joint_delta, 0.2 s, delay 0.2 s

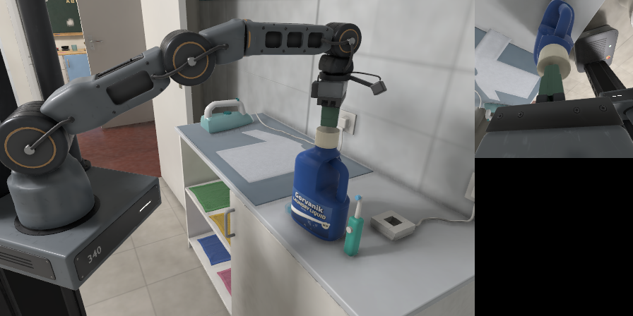R joints -36 59 33 0 87 -138, 564 369 1110, 0 0 -100, -10 -100 0, 0. Torso joints 582. Camera 588 -414 1367, -29 86 -43, 95 31 0

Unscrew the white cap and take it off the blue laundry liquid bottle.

R500501499500500500540
